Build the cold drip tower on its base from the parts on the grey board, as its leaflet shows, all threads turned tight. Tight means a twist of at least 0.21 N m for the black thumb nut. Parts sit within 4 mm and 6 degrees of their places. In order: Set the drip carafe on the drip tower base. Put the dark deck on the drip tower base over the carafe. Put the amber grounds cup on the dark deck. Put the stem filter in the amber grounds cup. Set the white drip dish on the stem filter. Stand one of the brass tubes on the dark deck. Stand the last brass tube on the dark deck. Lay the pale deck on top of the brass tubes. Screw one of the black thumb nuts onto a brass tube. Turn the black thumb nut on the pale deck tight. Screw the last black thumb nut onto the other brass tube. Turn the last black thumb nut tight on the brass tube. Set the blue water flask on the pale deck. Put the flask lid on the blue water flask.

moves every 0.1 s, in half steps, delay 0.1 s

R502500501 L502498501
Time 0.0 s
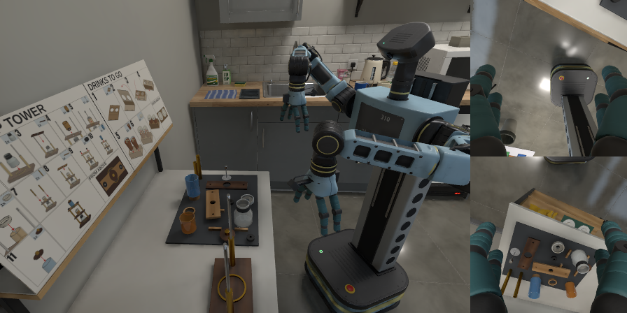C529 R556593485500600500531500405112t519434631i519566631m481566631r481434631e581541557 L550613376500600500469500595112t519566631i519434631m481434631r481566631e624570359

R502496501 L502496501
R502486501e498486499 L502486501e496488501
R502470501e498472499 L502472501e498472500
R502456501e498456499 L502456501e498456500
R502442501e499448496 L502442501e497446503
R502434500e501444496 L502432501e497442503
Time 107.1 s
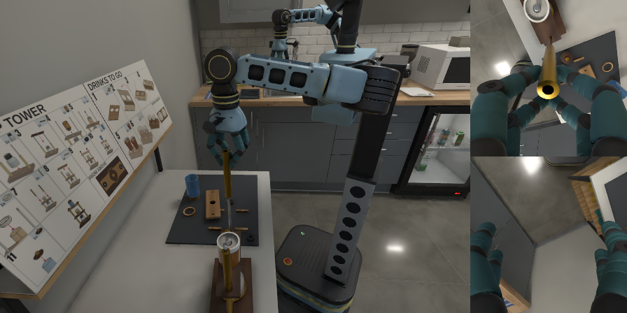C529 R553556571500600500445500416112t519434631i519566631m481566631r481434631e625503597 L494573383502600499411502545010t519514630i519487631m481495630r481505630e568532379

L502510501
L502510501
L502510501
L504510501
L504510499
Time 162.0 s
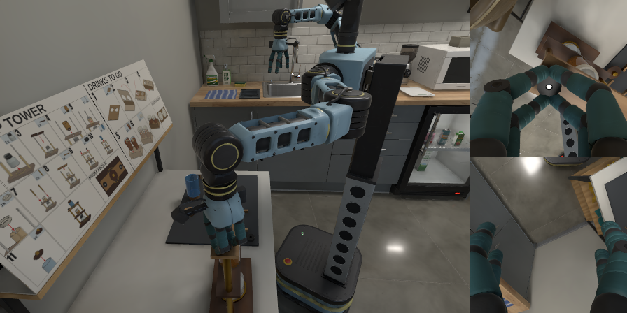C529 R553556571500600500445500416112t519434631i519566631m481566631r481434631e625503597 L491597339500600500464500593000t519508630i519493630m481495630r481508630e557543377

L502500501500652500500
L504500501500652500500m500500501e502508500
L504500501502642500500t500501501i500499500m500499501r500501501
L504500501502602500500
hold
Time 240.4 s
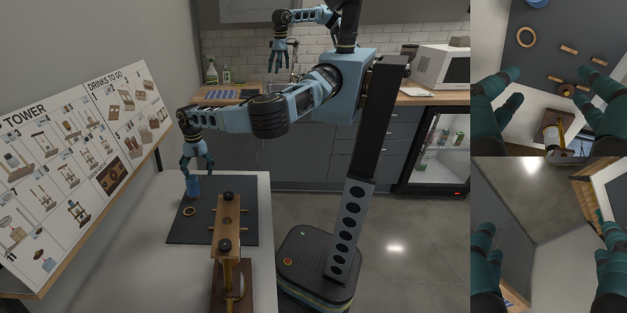C529 R553556571500600500445500416112t519434631i519566631m481566631r481434631e625503597 L460622443501600501596498528061t519539631i519461631m481462631r481538631e517552394

L455558602e447582593
L458556599e453564596
L465548583499502504500
L472536564
L485520539
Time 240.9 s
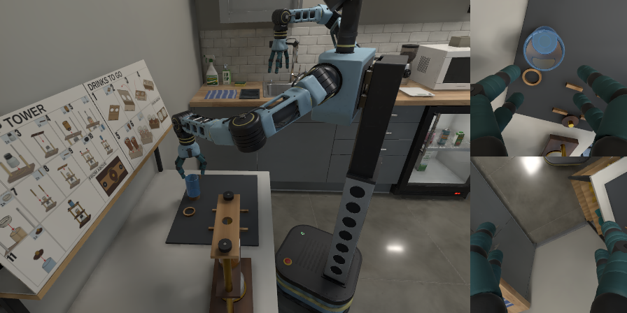C529 R553556571500600500445500416112t519434631i519566631m481566631r481434631e625503597 L450634464502600500596498528061t519539631i519461631m481462631r481538631e506569413

hold
hold
hold
hold
hold
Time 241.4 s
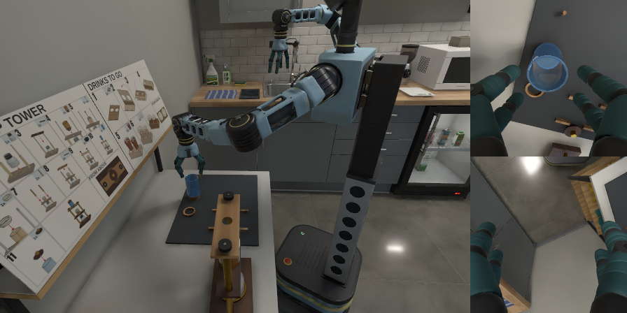C529 R553556571500600500445500416112t519434631i519566631m481566631r481434631e625503597 L448637469500600500596500527061t519539631i519461631m481462631r481538631e505571418

L500516500
L500532500
L502546500
L502548500
L502540500
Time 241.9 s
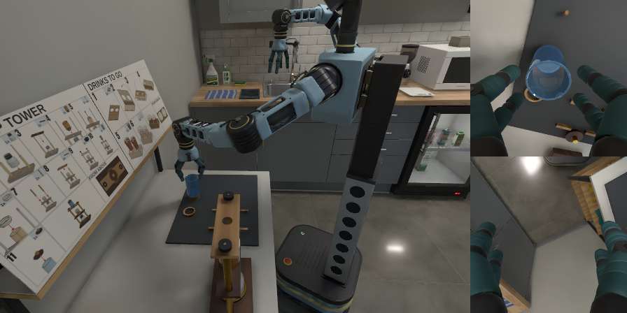C529 R553556571500600500445500416112t519434631i519566631m481566631r481434631e625503597 L448643469500600500596500527061t519539631i519461631m481462631r481538631e505573419

L502530500
hold
hold
hold
hold
Lt500494500i500506500m500506500r500494500
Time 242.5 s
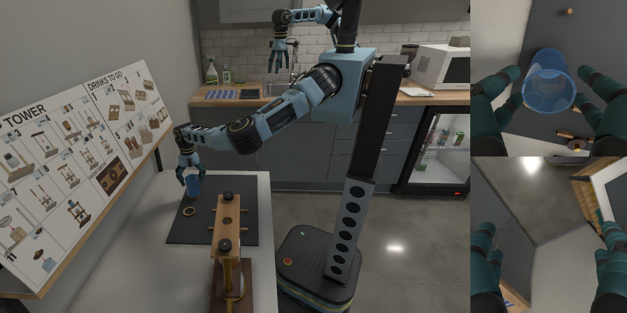C529 R553556571500600500445500416112t519434631i519566631m481566631r481434631e625503597 L448648469500600500596500527061t519539631i519461631m481462631r481538631e505575420

Lt500498500i500502500m500502500r500498500
Lt500495499i500508499m500508499r500492499
Lt500495500i500505500m500505500r500495500
Li500505500m500505500r500495500
Lt500496500i500505500m500505500r500495500
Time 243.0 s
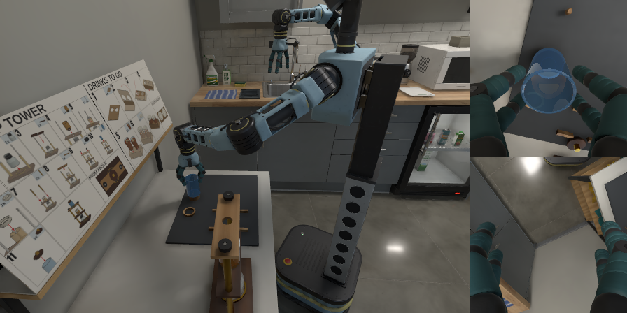C529 R553556571500600500445500416112t519434631i519566631m481566631r481434631e625503597 L448648469500600500596500527048t519532631i519468631m481468631r481532631e505575420

Lt500495500i500505500m500505500r500495500
Lt500498500
Lt500495499i500508498m500509498r500491498
Lt500492498i500513497m500514496r500486497
L502496500m500514497r500487497
L502482500
L502464500m500512497
L502442500
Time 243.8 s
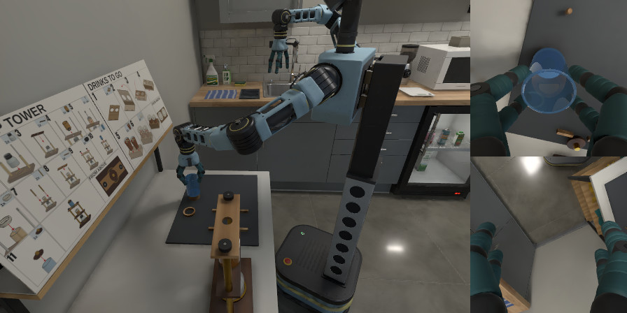C529 R553556571500600500445500416112t519434631i519566631m481566631r481434631e625503597 L448647469500600500596500527041t519529630i519472631m481471631r481529631e505575420

L503428495
L509416471
L517412442
L525414416
L528416403
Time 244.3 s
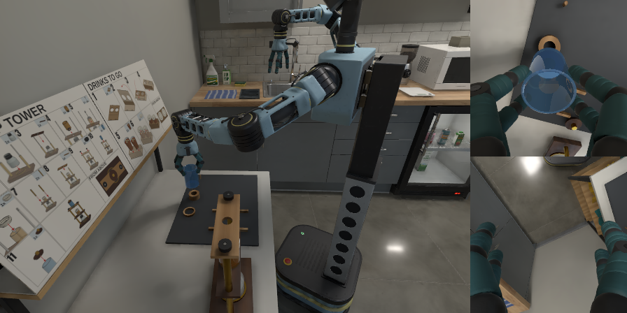C529 R553556571500600500445500416112t519434631i519566631m481566631r481434631e625503597 L449631463499600500596501527041t519529630i519472631m481471631r481529631e506569413

L528420396
L530422394
L530422394
L530422394
L528422394
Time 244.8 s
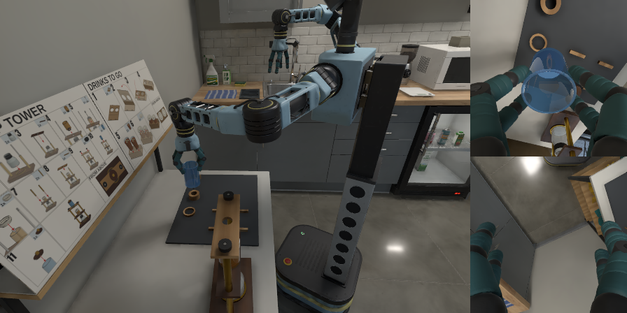C529 R553556571500600500445500416112t519434631i519566631m481566631r481434631e625503597 L455614441499600501596501527041t519529630i519472631m481471631r481529631e515554396

L530422394
L530422394e561432464
L529422392
L529422392
L529422392
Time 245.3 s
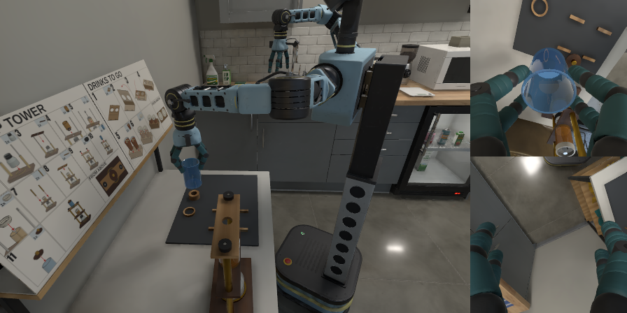C529 R553556571500600500445500416112t519434631i519566631m481566631r481434631e625503597 L461598419499600500596501527041t519529630i519472631m481471631r481529631e529537387

L530422394
L530422394
L534426393
L537430392
L547438390
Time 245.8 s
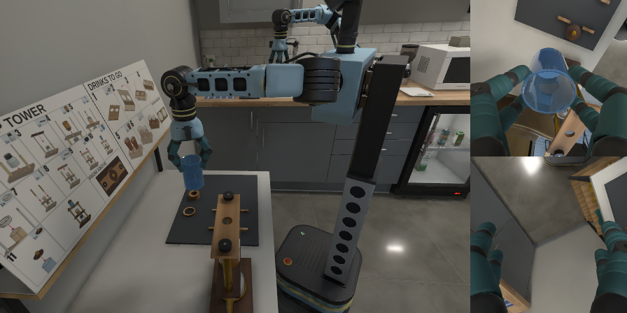C529 R553556571500600500445500416112t519434631i519566631m481566631r481434631e625503597 L467582396499600501596500527041t519529630i519472631m481471631r481529631e542528383

L555448390
L568462391
L575476395
L580486398
L582492404
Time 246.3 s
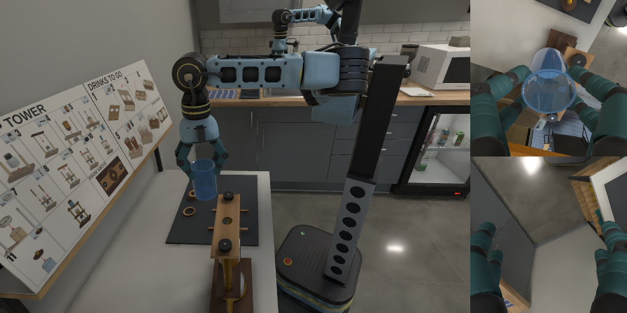C529 R553556571500600500445500416112t519434631i519566631m481566631r481434631e625503597 L479574373499600501596500527041t519529630i519472631m481471631r481529631e554523382

L569496421
L554498442
L533498467
hold
hold
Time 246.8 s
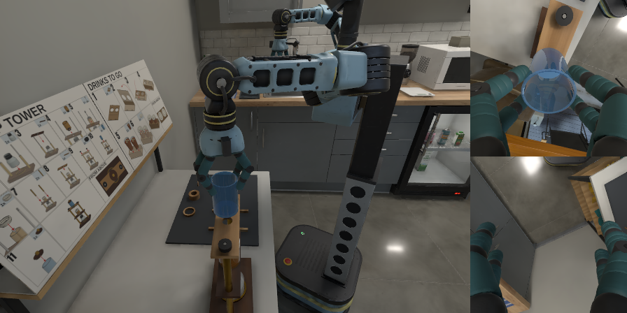C529 R553556570500600500445500416112t519434631i519566631m481566631r481434631e625503597 L491573359499600501596500527041t519529630i519472631m481471631r481529631e564523381

hold
L502498500498500500500
hold
L504500499
L504504501
L502506501
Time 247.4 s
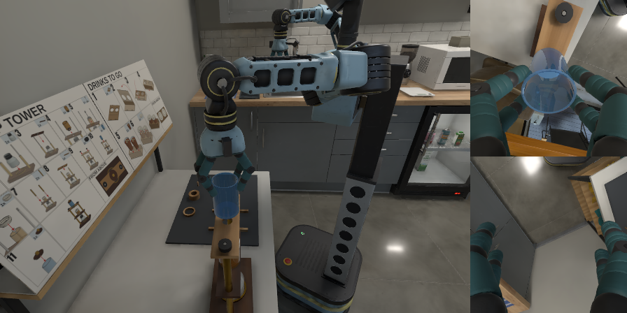C529 R553556571500600500445500416112t519434631i519566631m481566631r481434631e625503597 L491574359500600500596500527041t519529630i519472631m481471631r481529631e565523381

L502508500
L502510500
L502512500
L502512501
L502510501
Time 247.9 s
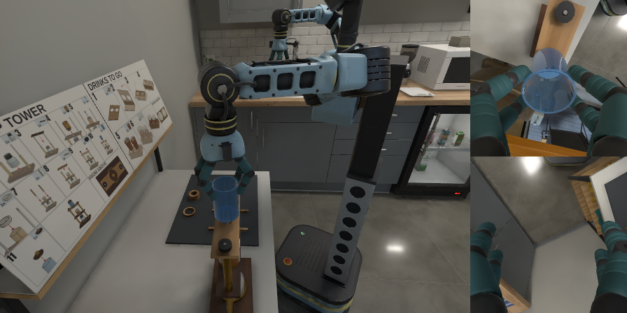C529 R553556571500600500445500416112t519434631i519566631m481566631r481434631e625503597 L491576358500600500596500527041t519529630i519472631m481471631r481529631e565524381

L502510501
L502512501
L504512501
L504512501
L504510501
